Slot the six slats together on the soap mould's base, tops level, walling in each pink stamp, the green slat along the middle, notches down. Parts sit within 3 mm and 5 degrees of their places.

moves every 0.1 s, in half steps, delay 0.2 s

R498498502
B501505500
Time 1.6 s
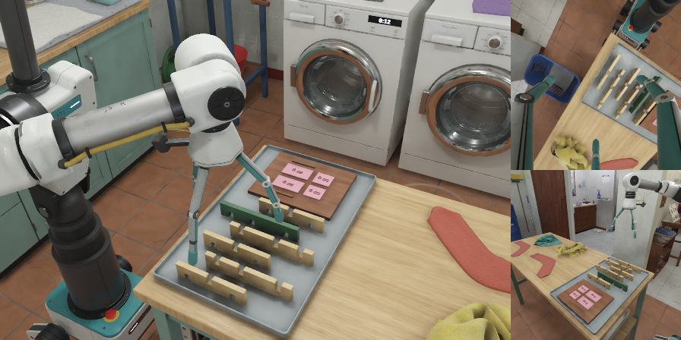C539 R481651404500600500546500589175t500404700i583548700m417548700e400593369

B504517500
B508532500
B511545500
R508496519 B513551500
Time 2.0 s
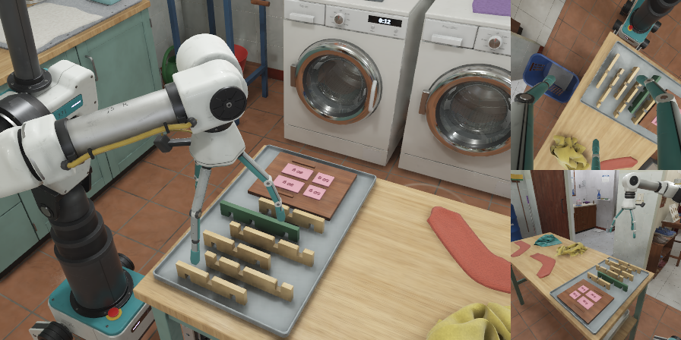C539 R483651406500600501546499589175t500404700i583548700m417548700e403593371

B512549500
B510540501
B507526501
B503510500
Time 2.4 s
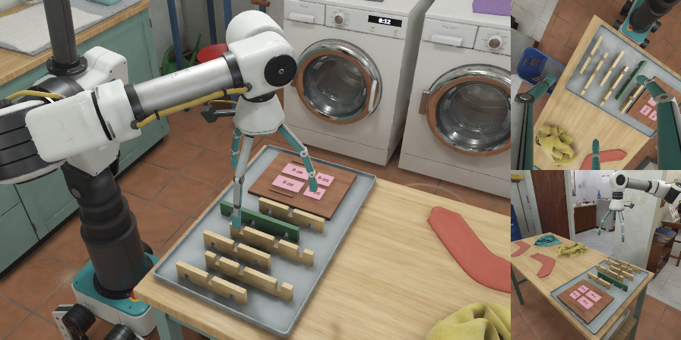C539 R499651426499600499546501589175t500404700i583548700m417548700e418593388

hold
hold
hold
hold
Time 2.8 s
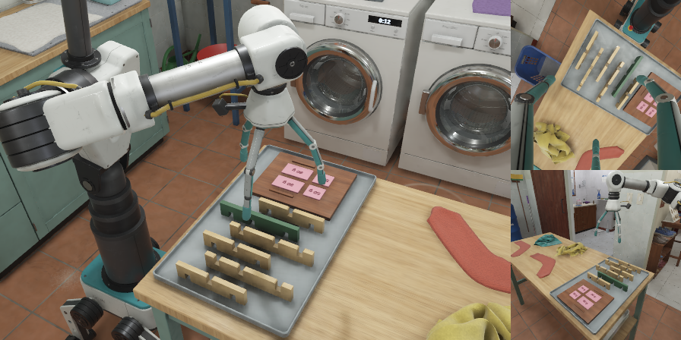C539 R502651429500600500546500589175t500404700i583548700m417548700e420594392

hold
hold
hold
hold
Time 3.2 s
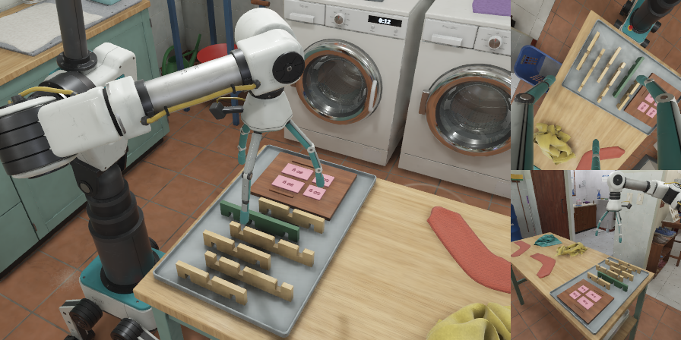C539 R501651427500600500546500589175t500404700i583548700m417548700e421593392

hold
R498498502t500503500i498499500m502499500
Rt500508500i493496500m507496500
Rt500512500i490494500m510494500
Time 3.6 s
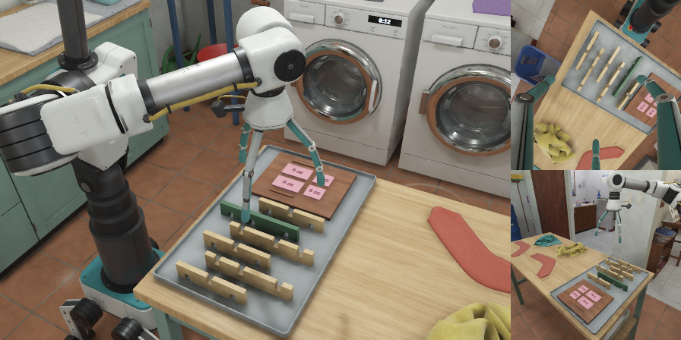C539 R501651428500600500546500589175t500404700i583548700m417548700e421593392

R497498503t500511500i490495500m510495500
Rt500511500i491495500m509495500
Rt500511500i491495500m509495500
Rt500511500i491494500m509494500
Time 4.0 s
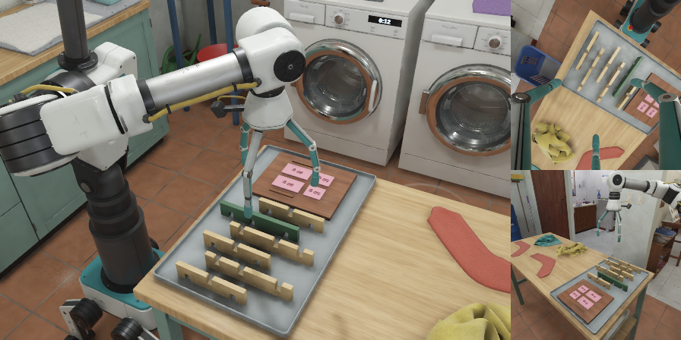C539 R501651428500600500546500589151t500418700i571541700m429541700e421593392

Rt500511500i491494500m509494500
Rt500511500i490494500m510494500
Rt500511500i490495500m510495500
Rt500511500i490495500m510495500
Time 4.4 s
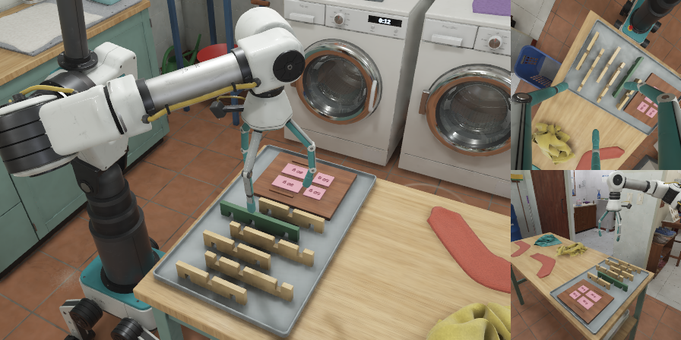C539 R501651428500600500546500589122t500433700i559534700m441534700e421593392

Rt500511500i490494500m510494500
Rt500511500i490494500m510494500
Rt500512500i490494500m510494500
Rt500512500i490494500m510494500
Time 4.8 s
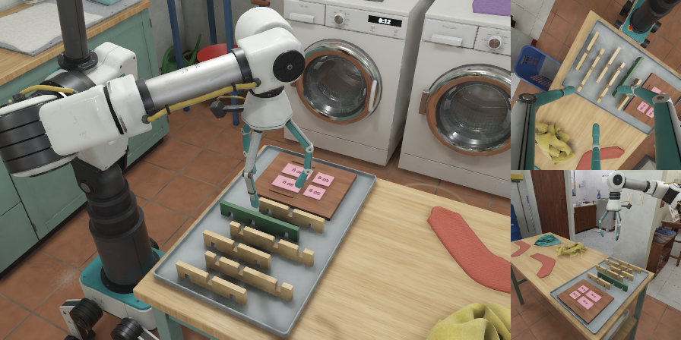C539 R501651428500600500546500589092t500448700i546527700m454527700e421593392

Rt500512500i490494500m510494500
Rt500512500i489494500m511494500
Rt500513500i489494500m511494500
Rt500512500i489494500m511494500
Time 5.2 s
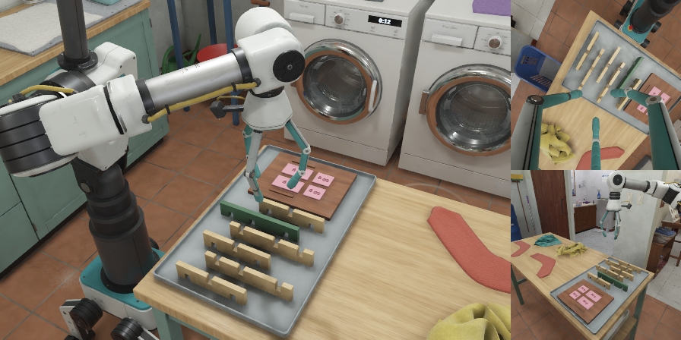C539 R501651428500600500546500589062t500464700i533519700m467519700e421593392

Rt500506500i495497500m505497500
Rt500503500i495497500m505497500
Rt500504499i496497499m504497499
Rt500507498i492495498m508495498
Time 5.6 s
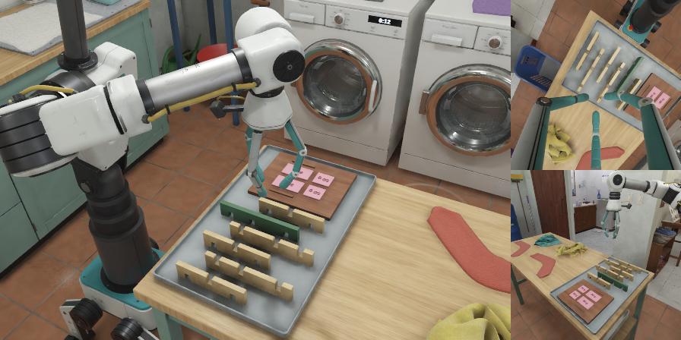C539 R501651428500600500546500589036t500477700i522513700m478513700e421593392

R496504501t500501499i498499499m502499499
R492512500t500497501i501501501m499501501
R485528497500502500500
R480542494
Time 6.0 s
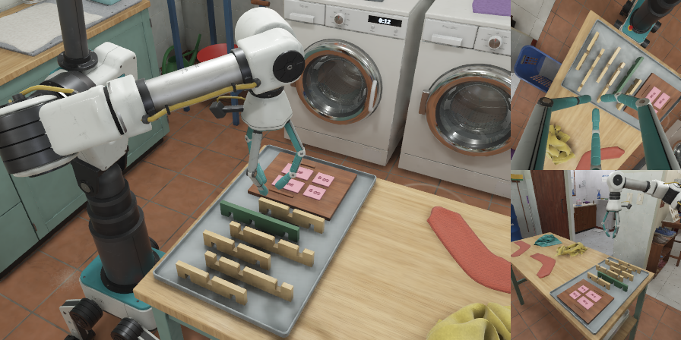C539 R501651428500600500546500589024t500481698i516509698m484509698e421593392

R476560493
R476572491500502500500
R474582491
R474586491500502500500
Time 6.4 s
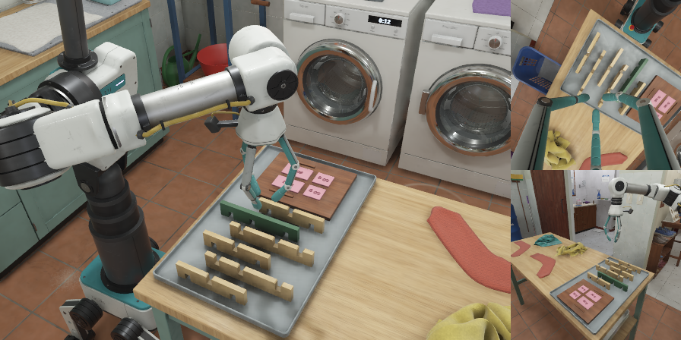C539 R498659426500600500546500589030t500479700i518511700m482511700e418596389

R474590491500502500500
R474590491
R474592491500502500500e481536477
R476590491e483538479
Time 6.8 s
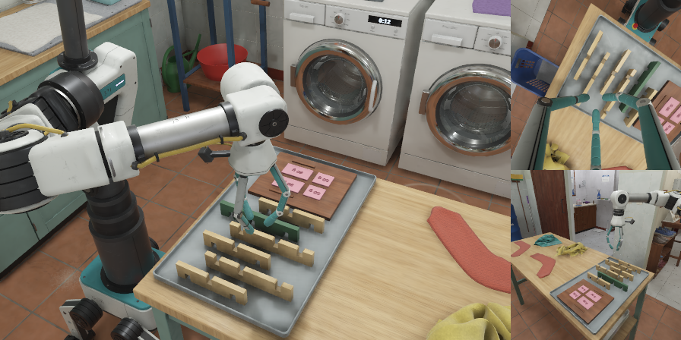C539 R494674424500600500548500588030t500479700i518511700m482511700e415603384

R480584494500502500500e488534480
R485576495
R490560500
R492546502
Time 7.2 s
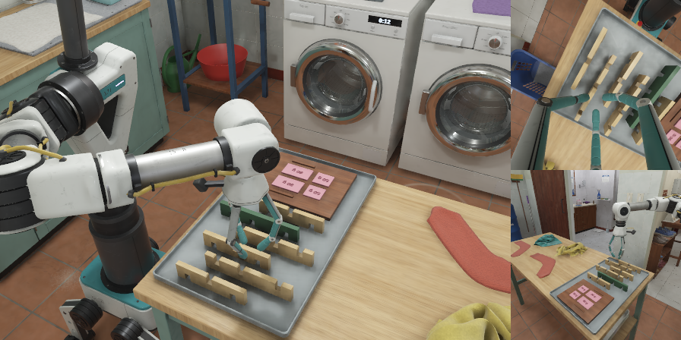C539 R490689422500600500548500587030t500479700i518511700m482511700e412609381

R495528503
R498514500
hold
R498500502
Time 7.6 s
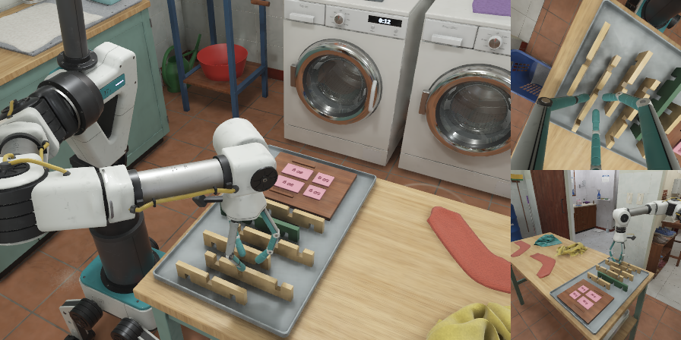C539 R489697422500600500549500587030t500479700i518511700m482511700e412612379

R498500502
hold
hold
hold
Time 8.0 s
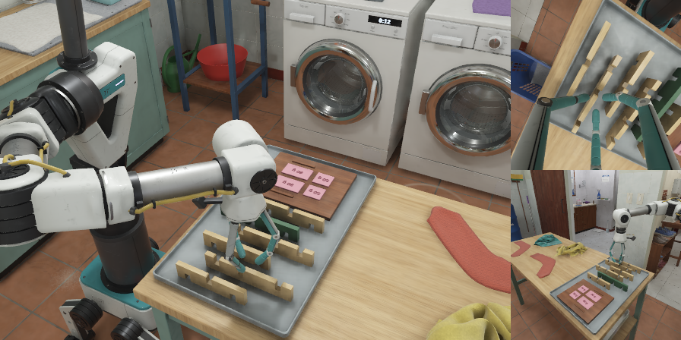C539 R489697422500600500549500587030t500479700i518511700m482511700e412613379

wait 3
R499496506
hold
hold
R501496504
hold
hold
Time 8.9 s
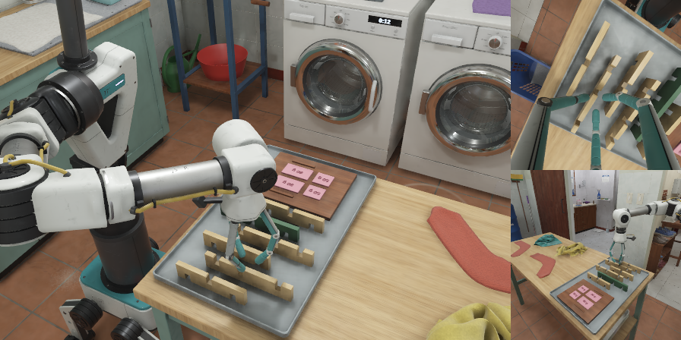C539 R489697423500600500549500587030t500479700i518511700m482511700e412613379

hold
R498502502
R500508502
R500518502
R500528502
R498538502
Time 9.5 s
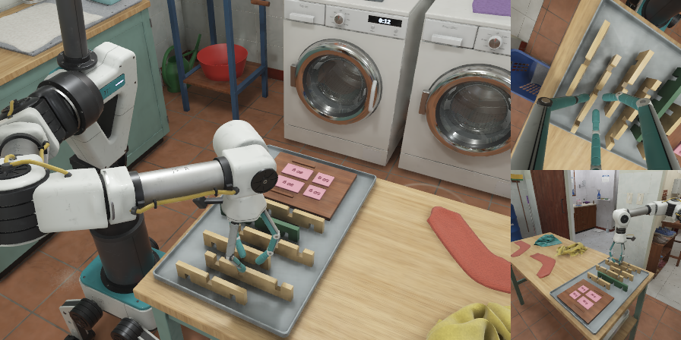C539 R489698423500600500549500587030t500479700i518511700m482511700e412613379

R498540502
R498538502
R498530502
R498520502
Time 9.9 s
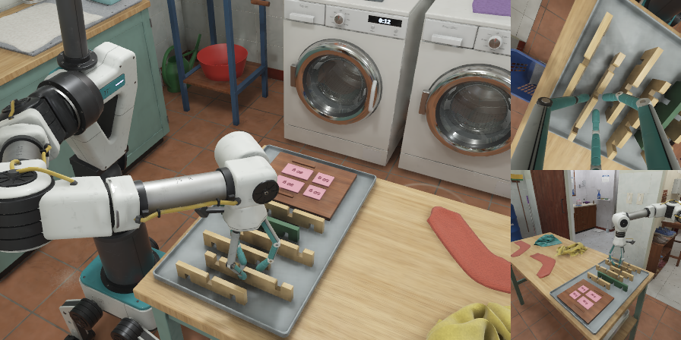C539 R489704422500600500549500587030t500479700i518511700m482511700e413616379

R498512502t500503500i497498500m503498500
Rt500506500i495497500m505497500
Ri495497500m505497500
Rt500506500i495497500m505497500
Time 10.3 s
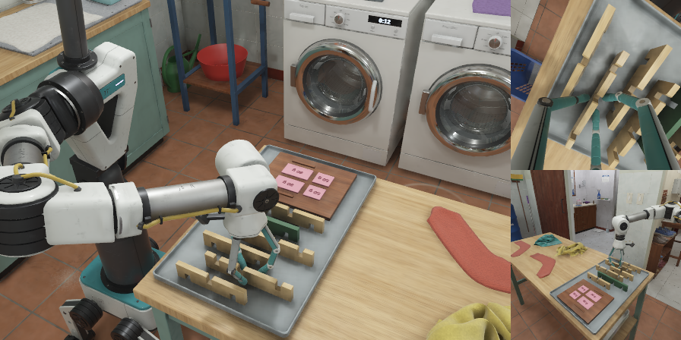C539 R489708422500600500549500587026t500481700i517510700m483510700e414618378

Rt500501500i495497500m505497500
Ri495497500m505497500
Ri495496499m501499499
Ri494496499
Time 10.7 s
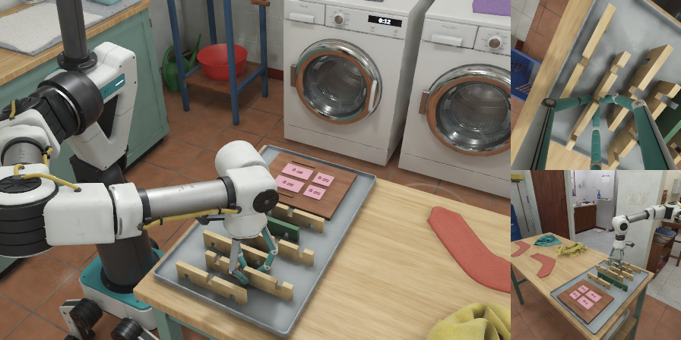C539 R489708422500600500549500587015t500484700i511507700m489507700e414618378

Rt500501499
Rt500504499i498498499m502498500
Rt500509497i495495497m508495498
hold
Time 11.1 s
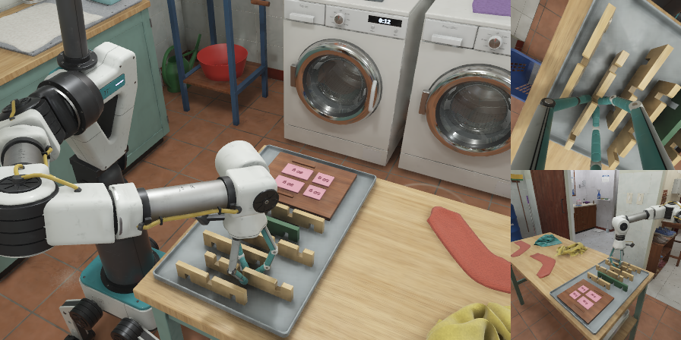C539 R489708422500600500549500587012t500483700i506505700m490506699e414618378

Rm505496498
Rt500507498i496494497m502496498
R500496502i496493498
R500484502
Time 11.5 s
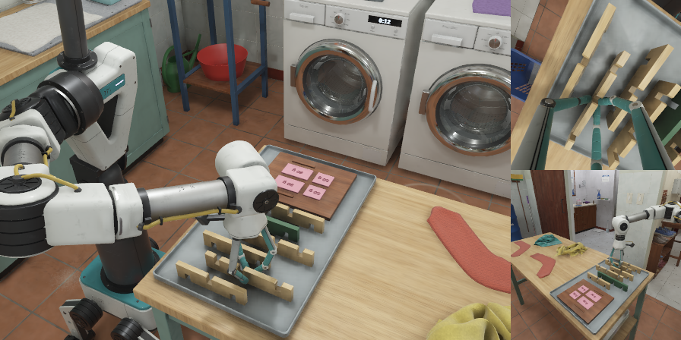C539 R489708422500600500549500587008t500484699i505505699m494505699e414618378

R501468504
R499444504
R499428506i498493498m501495499e491470504
R503418514498490500500e500464510
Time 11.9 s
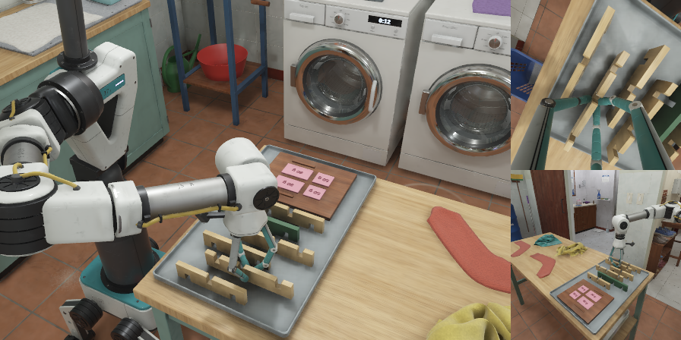C539 R489706422500600500549500587008t500484699i505505699m494505698e413617379

R510422527496476501500e516464517
R523440552494450501500e540474526
R533462581494422501500e568478539
R545482605492398502500
